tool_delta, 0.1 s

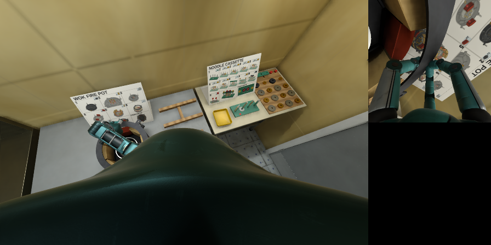R -418 758 337, -20 66 73, -20 -75 62, 7, tips 0 -23 152, 6 3 148, -5 3 149. Base. Camera 911, 0 91 41, 100 0 0

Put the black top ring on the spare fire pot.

R500494505509500499502t500537476i489483490m513481488 B500500500
